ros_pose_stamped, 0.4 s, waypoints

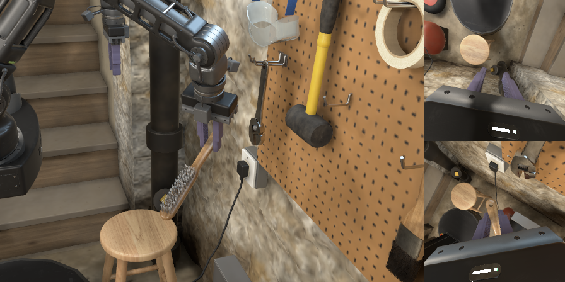R 541 -328 965, 17 26 -95, 71 -70 -7, 21. L 425 221 975, 0 -1 -100, 1 100 -1, 42. Camera 175 -1228 1460, 34 83 -45, 93 -36 5
right_pose: {position: {x: 0.5405, y: -0.3277, z: 0.9649}, orientation: {x: -0.914, y: -0.374, z: -0.130, w: 0.091}}
right_gripper: {position: 0.0215}
left_pose: {position: {x: 0.4253, y: 0.2213, z: 0.9748}, orientation: {x: -0.003, y: -1.000, z: 0.003, w: 0.002}}
left_gripper: {position: 0.0416}

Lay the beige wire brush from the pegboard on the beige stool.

right_pose: {position: {x: 0.5189, y: -0.2142, z: 0.8718}, orientation: {x: -0.831, y: -0.540, z: -0.010, w: 0.131}}
right_gripper: {position: 0.0002}
left_pose: {position: {x: 0.4251, y: 0.2214, z: 0.9748}, orientation: {x: -0.003, y: -1.000, z: 0.003, w: 0.003}}
